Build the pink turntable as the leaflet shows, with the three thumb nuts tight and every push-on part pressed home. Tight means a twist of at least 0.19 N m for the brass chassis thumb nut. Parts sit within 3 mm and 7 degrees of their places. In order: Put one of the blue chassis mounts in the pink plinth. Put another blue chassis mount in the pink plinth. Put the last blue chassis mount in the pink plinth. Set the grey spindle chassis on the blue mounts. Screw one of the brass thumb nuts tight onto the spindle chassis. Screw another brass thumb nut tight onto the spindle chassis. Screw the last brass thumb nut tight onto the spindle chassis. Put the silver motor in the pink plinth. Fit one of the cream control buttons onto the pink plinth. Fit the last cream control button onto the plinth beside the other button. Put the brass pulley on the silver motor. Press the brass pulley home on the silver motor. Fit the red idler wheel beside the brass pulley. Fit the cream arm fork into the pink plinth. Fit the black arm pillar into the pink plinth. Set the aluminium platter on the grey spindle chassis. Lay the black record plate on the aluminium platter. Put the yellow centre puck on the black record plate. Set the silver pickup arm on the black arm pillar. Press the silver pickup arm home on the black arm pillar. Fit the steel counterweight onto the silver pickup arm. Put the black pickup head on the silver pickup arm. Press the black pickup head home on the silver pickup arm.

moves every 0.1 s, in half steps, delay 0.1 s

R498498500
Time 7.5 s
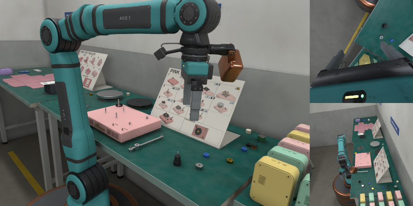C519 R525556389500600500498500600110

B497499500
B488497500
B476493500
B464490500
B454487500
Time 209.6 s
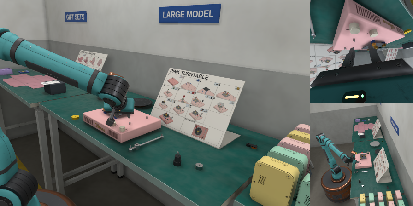C519 R468595484500568573400499502040

R486502642489492504500
R487504646489492504500
R486504650488492503500
R486504652488492503500
R484502655488492503500
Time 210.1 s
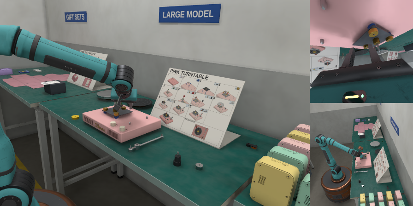C519 R466596516494575565400496496040

R487502656491492504500
R485504657491492504500
R483504655490492502500
R479504656490492502500
R476502655490492502500
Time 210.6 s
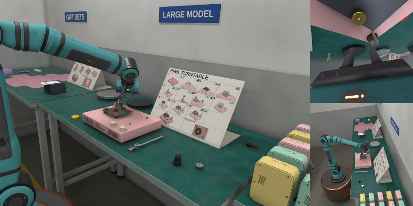C519 R464597552488581557401493491040

R474504655490492502500
R472502653492492500500
R470502654492492500500
R466502653493492497500
R463504651493494497500
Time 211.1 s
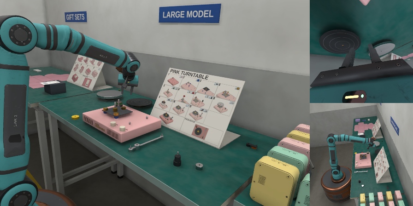C519 R458598586485585550401491485040

R461504652495494497500
R457502651495494497500
R455502651495494495500
R451502650497494495500
R450502648497494495500
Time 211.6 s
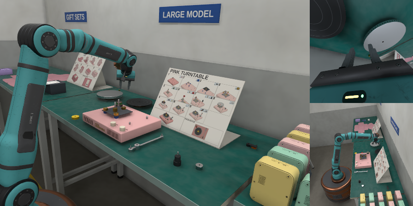C519 R449599621486589544402493481040

R448502646497494495500
R448502646496494493500
R448502646498494492500
R447502644498494492500
R452512629499496494500
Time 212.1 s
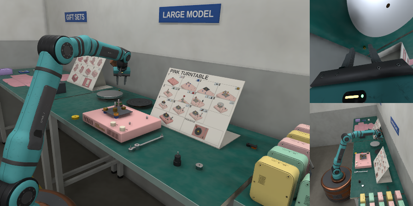C519 R439600654488591540403498477040

R460528609499496494500
R473542571
R486548540
R493536514
R497520503
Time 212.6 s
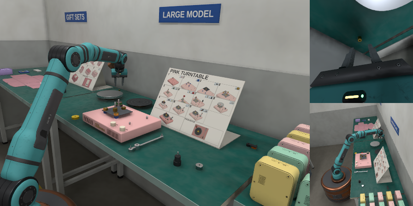C519 R433609671490591539403500475040

hold
hold
R498498498
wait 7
R499496496
hold
hold
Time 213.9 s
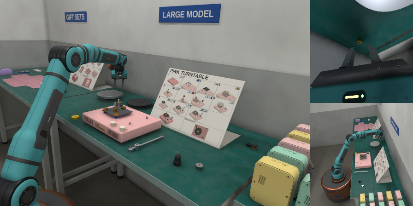C519 R433610671490591540403500475040

hold
R500508498
R503522497
R503536497
R503540497
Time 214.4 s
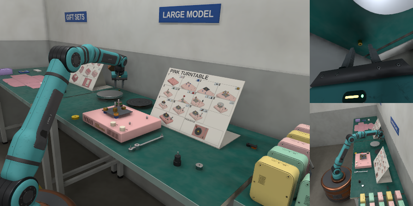C519 R434614671490591539403500475040

R500530498
hold
hold
hold
R498496498500498500460
hold
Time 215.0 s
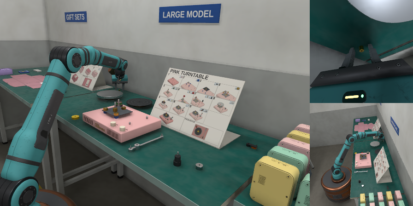C519 R434618670490591540403500475040

hold
R500498498
hold
hold
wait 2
R500484498
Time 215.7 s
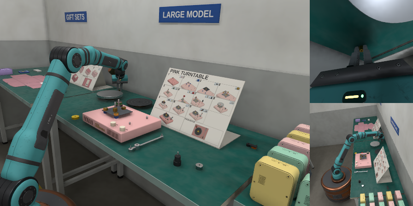C519 R434618670489591539403500474013

R499470496
R501452477
R504446452
R512448415
R520458385
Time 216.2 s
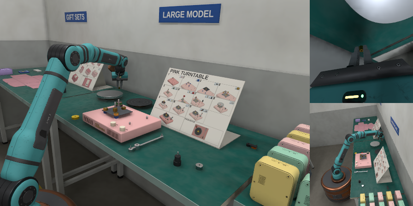C519 R435610663489591540403500474013

R525466362
R525468349
R524468347
R524468347
R524468347
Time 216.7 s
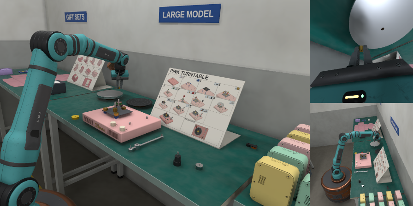C519 R441603631489591540403500474013

R524466347
R526466347
R524466347
R524468347
R524468347
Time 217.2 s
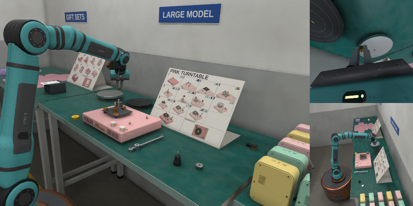C519 R446596597489591540403500474013

R526468347
R526466347
R525466349
R524468354
R521476373
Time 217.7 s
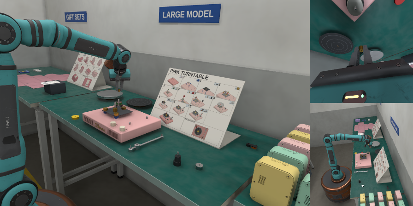C519 R450590566489591540403500474013

R519486398
R512506432
R506522462
R501528484
R501524494
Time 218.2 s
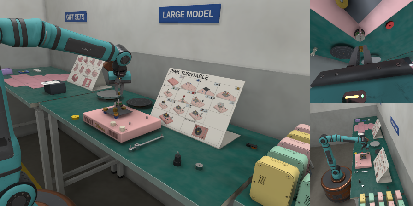C519 R453591548489591539403500474013

R500514498
hold
hold
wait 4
R498504498
R497510497500502500500
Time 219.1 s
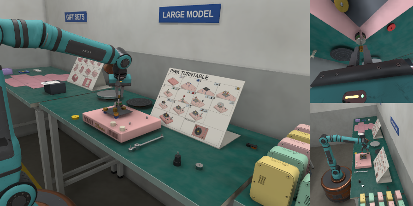C519 R454593548489591539403500474013

R497518497
R498520498
R498520498
R498516498
R498508498
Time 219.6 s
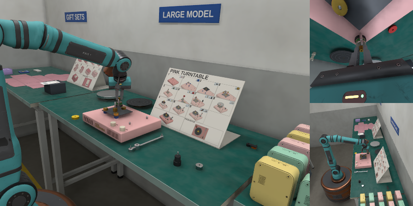C519 R453598548490591539403500475013

hold
hold
R500500498500500498510
R500496498
R500486498
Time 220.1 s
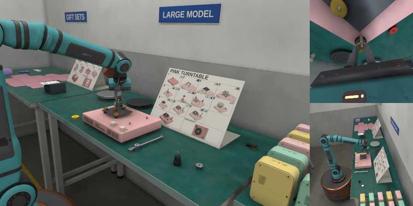C519 R453599548490591539403500475023

R498474498
R498470498496500499500
R498474498487500497500
R498486498474500493500
R498496500461500490500
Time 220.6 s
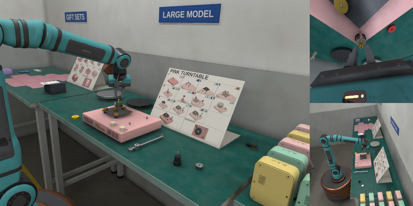C519 R453594548492594533403500475023

R498502500454500487500
R498504500454500485500
R498502498463500490500
R498500498474500493477
R500498498487500497500
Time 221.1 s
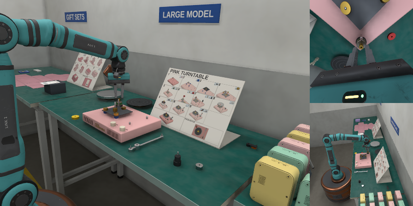C519 R453595548500600502403500475021

hold
hold
hold
R498504498
R498510498
R498518498
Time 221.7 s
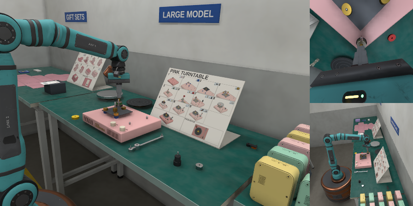C519 R453596548500600500403500475000

R498522498
R498526498
R498530498
hold
R498530498
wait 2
R498516498
R498502498498500500540
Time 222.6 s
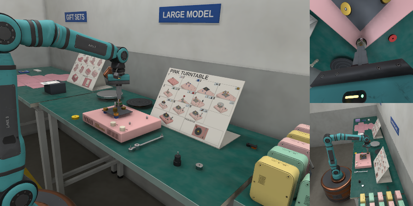C519 R453597548501600501403501475000

R491480498500500500540
R481462496500500500540
R456470495500500500528
R431496492
R400530491
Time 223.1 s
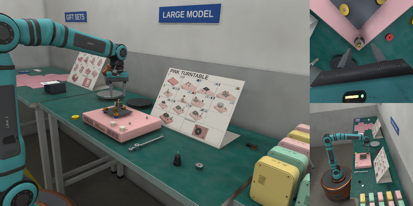C519 R449593548500600500403500475058

R379548489
R375556488
R385560490
R419558493
R452554496
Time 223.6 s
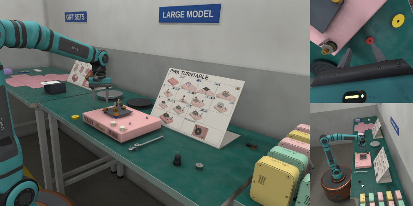C519 R424605547501600499403500475058

R481536498
hold
R498502498
hold
hold
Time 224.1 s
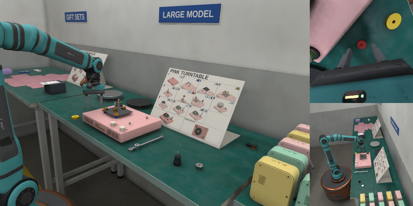C519 R420611546500600500403500475058

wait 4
R498510498
R498524498
R498540498
R498544498502500500500
R498532498
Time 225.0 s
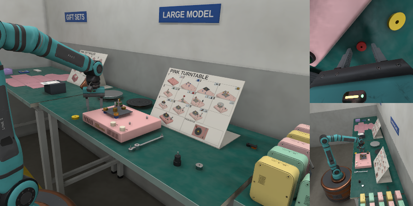C519 R420617546500600500403500475058

R498516498
hold
hold
R498498498500500500460
R500498498500500500460
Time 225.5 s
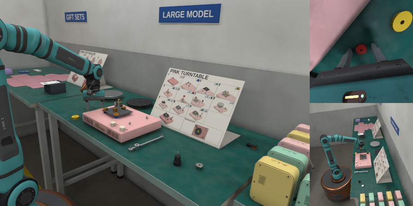C519 R420620546500600500403500475047

R500498498500500500460
R500496498500500500469
hold
hold
R498498498
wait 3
R500484498
R502468498
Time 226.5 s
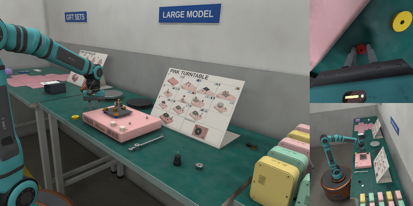C519 R420620546500600500403500475030

R518442496
R541424493
R576410490
R601406486
R614408486
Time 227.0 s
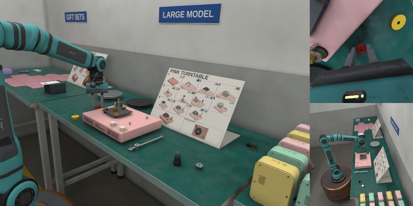C519 R429605545500600501403500475030

R614412486
R596426487
R576446490
R548480494
R528508496
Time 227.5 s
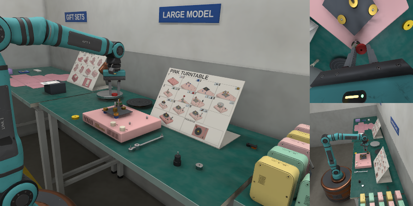C519 R451589542500600500403500475030

R511524496
R503522495
R500514498
R498506500
hold
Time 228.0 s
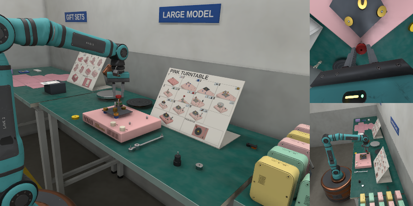C519 R454593542500600500403500475030

hold
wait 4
R497504497
R497510497
R497518497
R497520497
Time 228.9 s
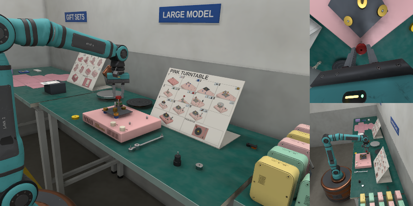C519 R453594542500600500403500475030

R497520497
R498516498
R500510498
R500504498500498500500
hold
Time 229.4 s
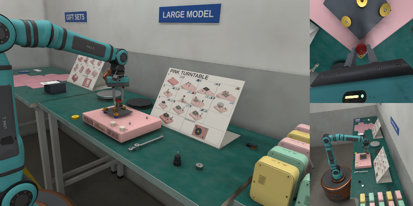C519 R453599542500600500403500475030

R498498498
hold
R498498498500500500514
hold
hold
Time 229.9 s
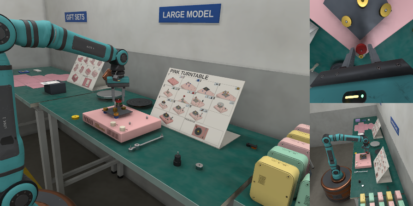C519 R453599542500600500403500474044

hold
R498496498
R498486498
R500472500
R508456508500494498497
R521446520498486498500
R542450544495468497500
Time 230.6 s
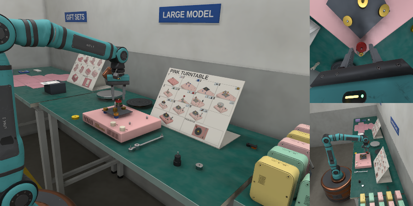C519 R454594543500600500404500472041

R566460568493454495500
R587474588490440494500
R599486597490434494500
R606500600490430494500
R611510597492430492500
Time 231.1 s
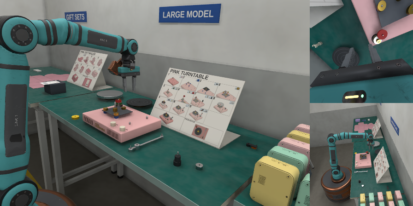C519 R472587560505600495423500437041

R616520591494432491500
R618526583496434491500
R622534570498438492500
R622540553499444494500
R614544533501456496500
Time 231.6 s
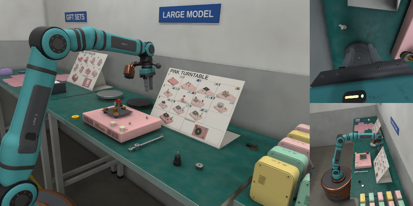C519 R499593579513599495465500406041

R595546514502468498500
R566542504502480498500
R538538498500488500500
R518524498
hold
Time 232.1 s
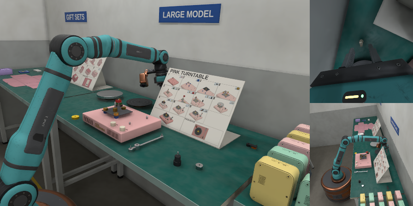C519 R516603582514599498485500401041

hold
hold
hold
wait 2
R498508498
R498522498
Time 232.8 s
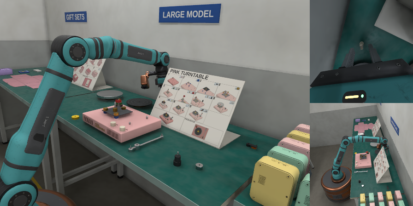C519 R517605582514599498485500401041

R498544498500498498500
R498560498
R498560498
R498550498
R500528498
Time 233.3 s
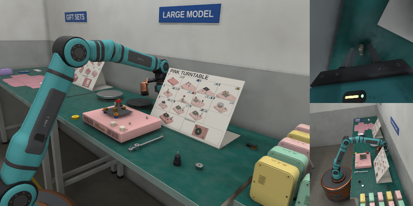C519 R517617582515599498486500401041

R498512498
hold
R498498498
R500498498500500500460
hold
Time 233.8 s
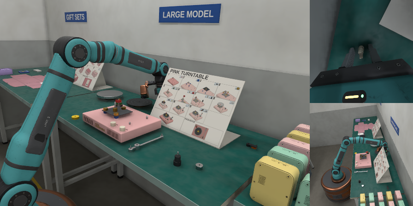C519 R517619582515599498486500401029

R500496498
hold
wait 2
R498484498
R493468497
R478446493501502496500
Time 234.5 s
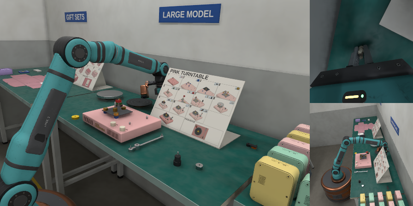C519 R517618582515599498486500401015

R460434484500506492500
R444428475499508486500
R434430467497510486500
R433436455497512486500
R433442439497514488500
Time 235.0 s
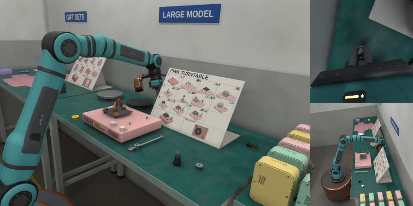C519 R506604578523597496481500402015

R432444414498518492500
R434444392499522494500
R438448372500524498500
R445454360500524502500
R452462353501524504500
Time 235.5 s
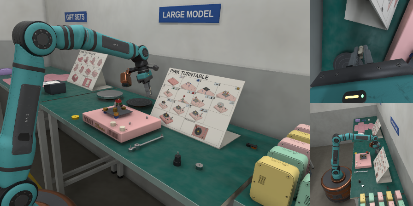C519 R492592556527596491466501406015

R457468350501526506500
R461474347501526506500
R463480348502526508500
R467486348502524508500
R468494345504524509500
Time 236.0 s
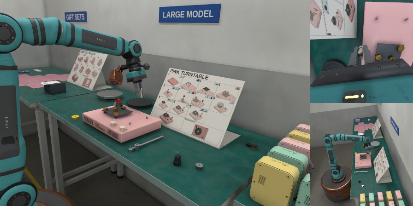C519 R482587523521597489448501414015

R471506347504524509500
R472518351506524509500
R476536372504520507500
R482548398503516505500
R490554437
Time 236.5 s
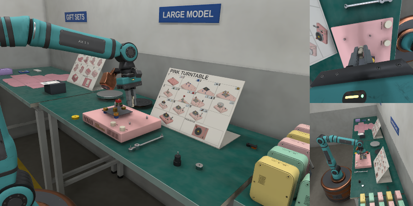C519 R476591491512599490434501425015

R495550468500506502500
R498538490500502500500
R498528498
R498514500
hold
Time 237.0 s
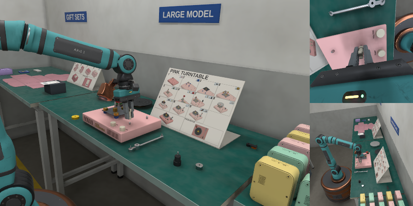C519 R475601485511599490432500427015

hold
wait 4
R498500500
hold
hold
hold
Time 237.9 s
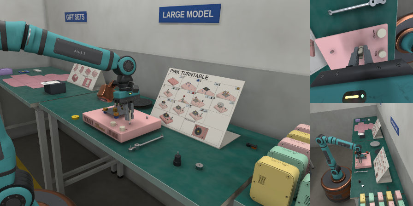C519 R475601485511599490432500427015

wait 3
R500506498
R500516498500502500500
R500526498
R500530498
R500530498
R499526496
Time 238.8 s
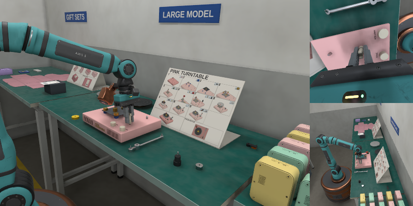C519 R475606485511599490431500427015

R499522496
hold
R499514496
R500508498
R498500498
R498494498
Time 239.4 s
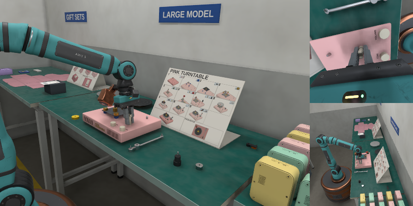C519 R475606485511599490431500427015

R498492498
hold
hold
R498492498500500500513
hold
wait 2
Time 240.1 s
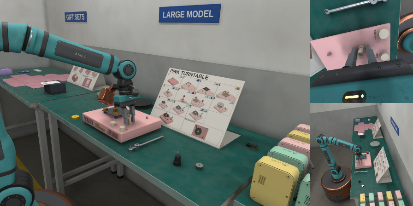C519 R475605485511599490431500427028

R500496498
R500486498
R498472498
R498448498
R500426498500500500524
R506424490500504500500
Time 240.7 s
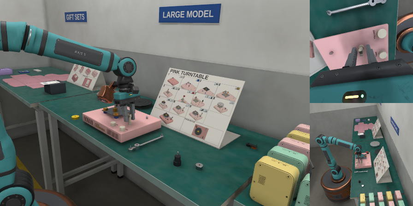C519 R475600485511599490431500427028

R516436480500508500500
R536466457502514502500
R554492437505522503500
R574512416505530503500
R586522404505534503500
